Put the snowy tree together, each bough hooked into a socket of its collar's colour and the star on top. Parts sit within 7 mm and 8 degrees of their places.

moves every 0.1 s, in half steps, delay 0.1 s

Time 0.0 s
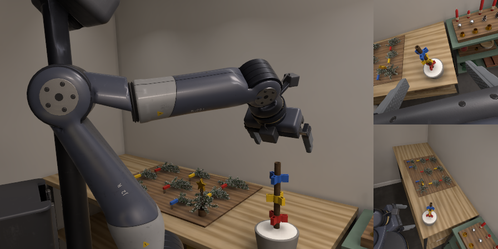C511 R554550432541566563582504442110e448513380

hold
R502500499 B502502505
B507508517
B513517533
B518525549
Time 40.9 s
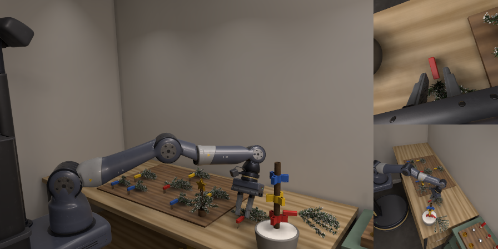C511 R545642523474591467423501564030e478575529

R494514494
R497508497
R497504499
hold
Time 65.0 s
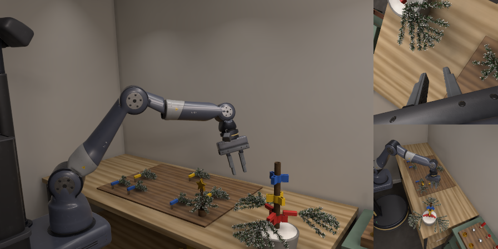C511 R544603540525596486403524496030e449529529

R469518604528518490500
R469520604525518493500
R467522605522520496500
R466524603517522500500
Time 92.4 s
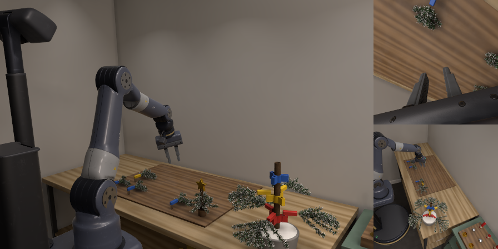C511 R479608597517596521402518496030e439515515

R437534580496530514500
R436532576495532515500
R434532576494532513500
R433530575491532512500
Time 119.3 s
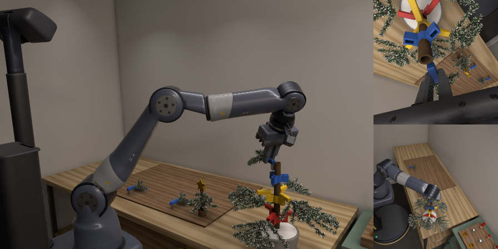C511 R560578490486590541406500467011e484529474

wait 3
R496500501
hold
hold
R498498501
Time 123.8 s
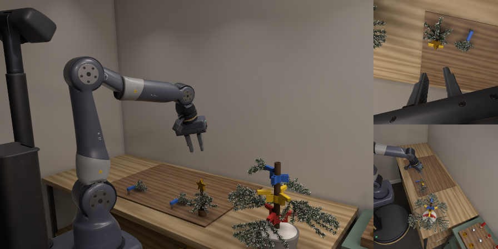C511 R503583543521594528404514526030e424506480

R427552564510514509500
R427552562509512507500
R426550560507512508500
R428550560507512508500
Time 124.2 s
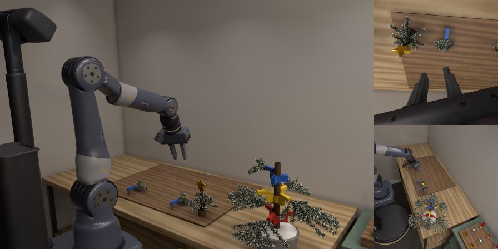C511 R488593555519593532406507534030e424506480

R427552562506512506500
R426550560506512504500
R426550560506512504500
R427548558503512503500
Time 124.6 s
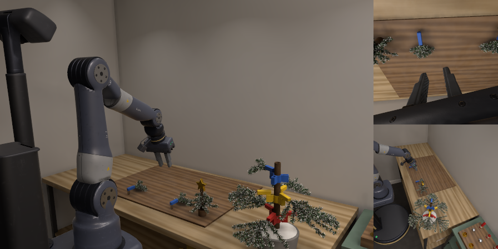C511 R470606570518592534410502544030e428506487

R426550560503512503500
R426548560504514501500
R425546558504514499500
R425546558504514499500
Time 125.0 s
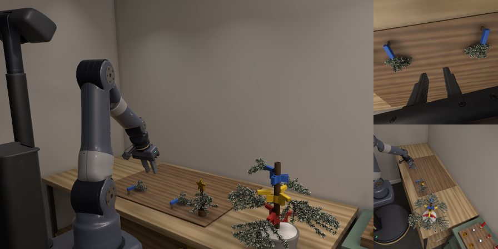C511 R456615582521592534415500552030e429508497

R425544558502514499500
R427542558502514499500
R428538555504514499500
R438532547504510499500
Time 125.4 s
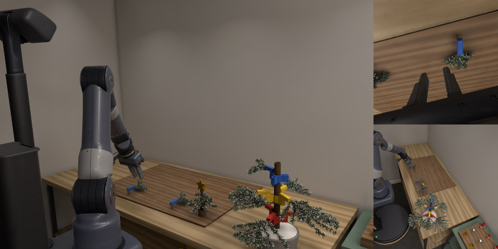C511 R439625595526591533420501561030e425512513

R448528540503506501500
R463520528
R475514519
R488506508500500500500
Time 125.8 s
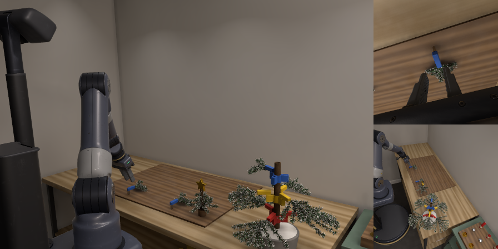C511 R429631604527590533423500564030e419518525

R498502501
hold
hold
hold
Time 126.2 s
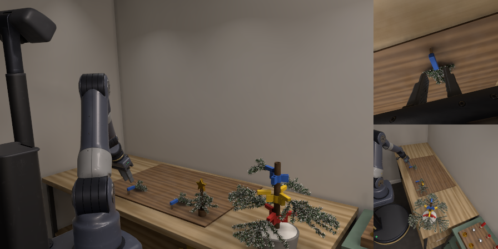C511 R428631604527591533423500564030e419519525

hold
hold
R503498497
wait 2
R501500497
hold
R504506501
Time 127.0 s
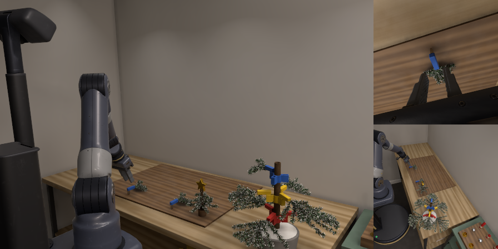C511 R428631604527591533423500564030e419518525

R509524507499500503500
R513536512
R511538513
R508534510
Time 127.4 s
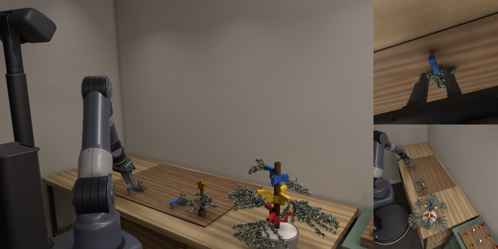C511 R430638606526591532423500564030e420522531

R506528504
R504518501
R504508499
hold
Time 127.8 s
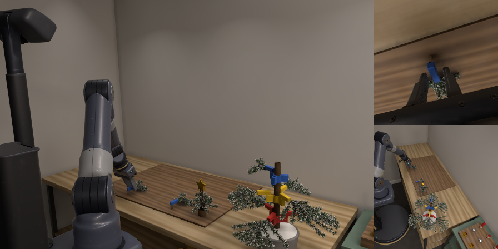C511 R431643607526591532423500564030e420524534

hold
R499498498501500502470
hold
hold
hold
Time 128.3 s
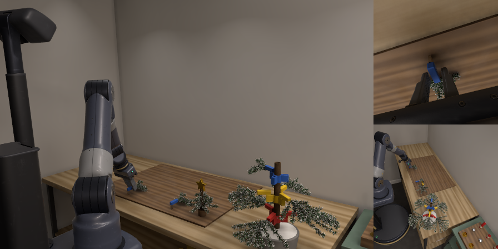C511 R431643607526591532423499564019e420524534

hold
hold
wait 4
R501490497
R503476497
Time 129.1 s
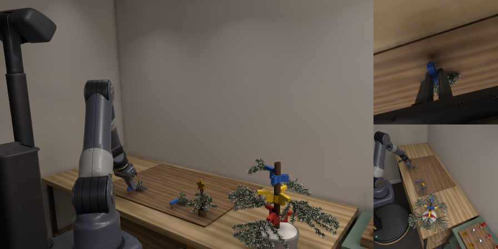C511 R431642607526591532423499564011e420524534

R511466488
R528462471
R548458455500502500500
R559456445500504500500
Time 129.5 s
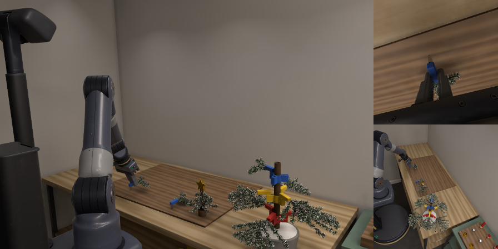C511 R437634602526591532423499564011e423518526

R560458447497504499500
R550466457497506499500
R536476470500504500500
R516488486
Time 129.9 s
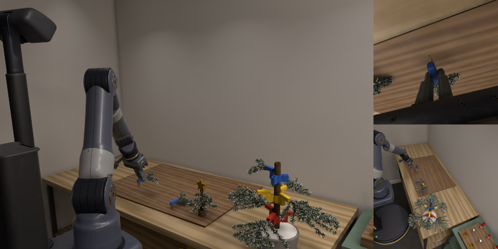C511 R447627593527591531425500567011e427514517

hold
hold
R501500497
R509496490
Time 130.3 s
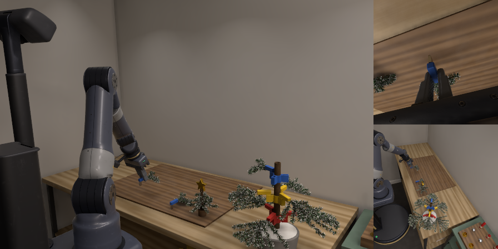C511 R448627593527591531425499567011e427513515

R525486474
R544476457500502500500
R561466444500506500500
R573458436500510500500
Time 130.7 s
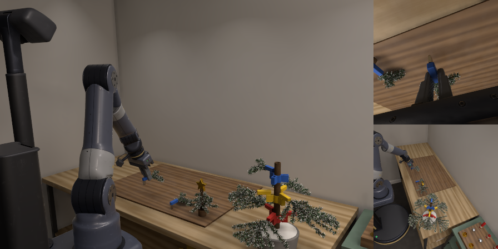C511 R455623586527591531426499567011e429511510

R578452434500514500500
R578452438501516502500
R579452440499516503500
R582450443501518502500
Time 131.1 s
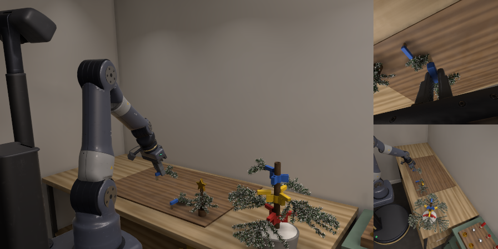C511 R473612571529592528434498575011e430507493

R584448445501518502500
R585450447501516502500
R586448448500516500500
R586448448500516500500
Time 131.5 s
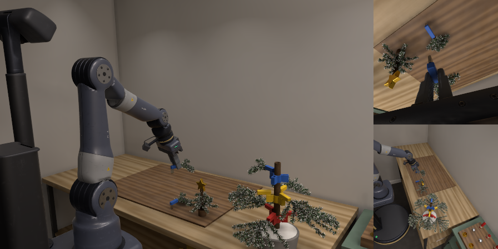C511 R489602561530592525443496582011e429506487

R586450450500516500500
R587452452500516500500
R587452452500516500500
R590452449500516500500
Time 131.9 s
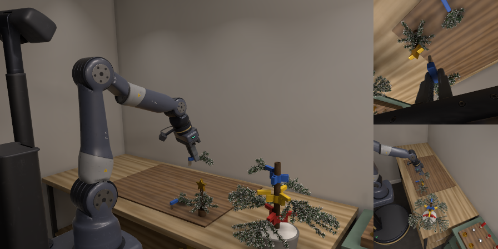C511 R508592550532592522453496588011e430506485

R589454452499516498500
R589454452499516498500
R588456450499516498500
R588456448499516496500
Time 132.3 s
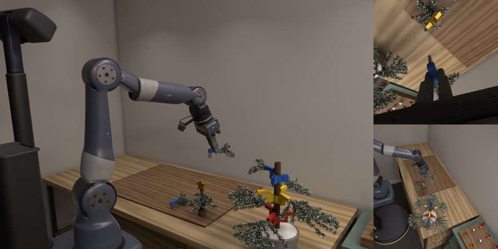C511 R527581539535592518463496593011e436507487

R589458445499516496500
R588462443499518498500
R589464439499520498500
R585468436499520496500
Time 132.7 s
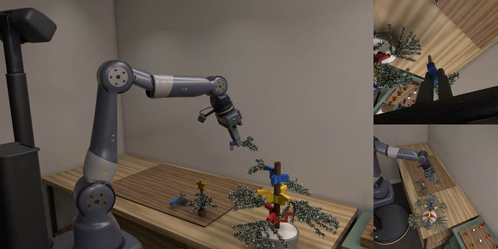C511 R546573527538592513476496597011e445509488

R582472433499520496500
R578478428499520498500
R576486420497522499500
R570494411497526499500
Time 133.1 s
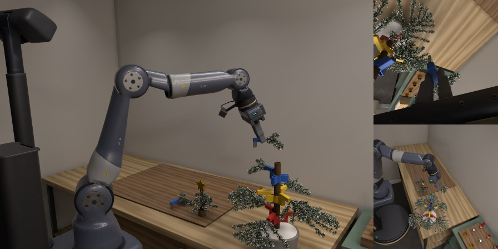C511 R566567509540591505493498600011e460514488

R558504407498526501500
R548514400496526501500
R533524401496526501500
R521530410497522499500
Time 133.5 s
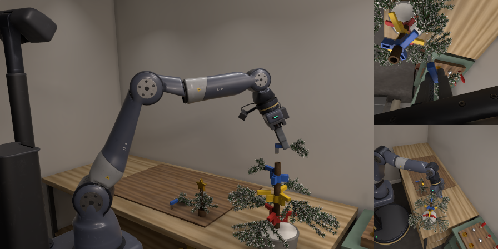C511 R577570489539592495513500599011e470518484

R509532423499514498500
R498530441500506500500
R494524460
R494514477
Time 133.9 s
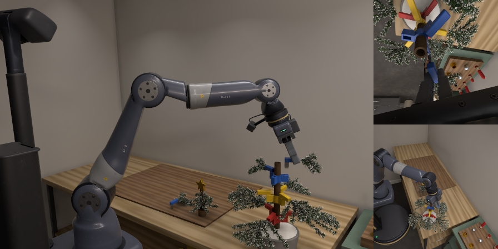C511 R578576476539592493519500598011e471519480

R495506491
hold
hold
hold
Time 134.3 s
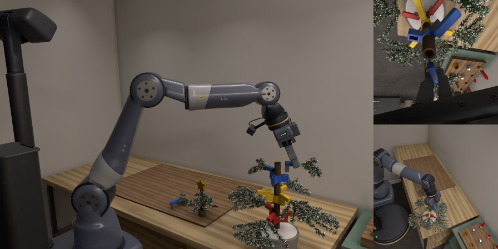C511 R578578474539592493519500598011e470518479

hold
hold
R496500501
hold
hold
R498498501
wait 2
R497498503499500498500
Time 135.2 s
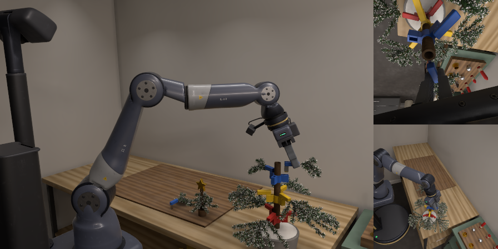C511 R577578475539592493519500598011e470518479

R496498508499500496500
R496502508
R497506503
R498512501
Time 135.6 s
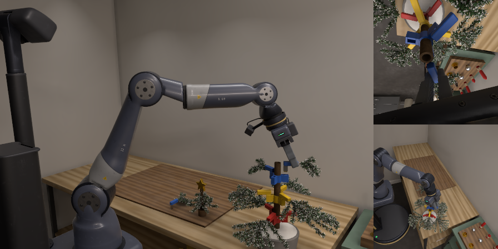C511 R577578476541591492519500598011e469518480

R498514501
R498518501
R499522498
R498524501
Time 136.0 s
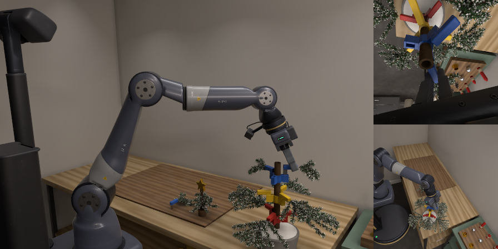C511 R577582476541591492519500598011e469518480

R498516501
R498508501
hold
hold
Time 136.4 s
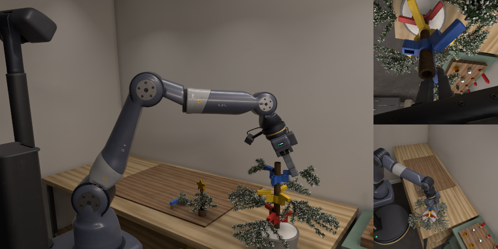C511 R577585476541591492519500598011e470518480

R498500501500500500519
R498498501
hold
R500494500
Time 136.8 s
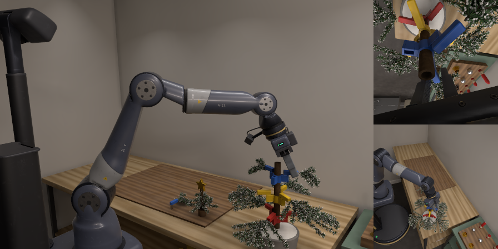C511 R577585476541591492519500598030e470518480

R499478498
R496460501
R486444515498498501500
R474440535496494506500
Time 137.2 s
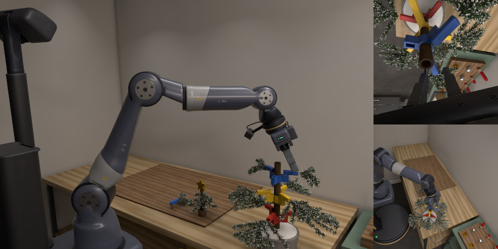C511 R576577477540591492518501598030e468517481

R458446555491486512500
R447458572488476515500
R440474583491472516500
R436488588493472515500
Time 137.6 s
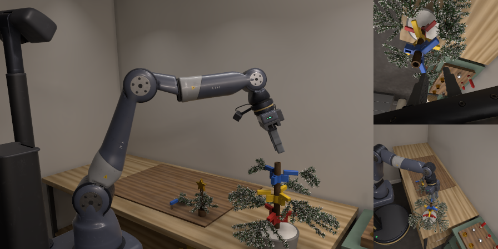C511 R567569490534594491505508600030e464515484

R436500588497474510500
R436510588502476506500
R436518588504476505500
R438524588504476505500
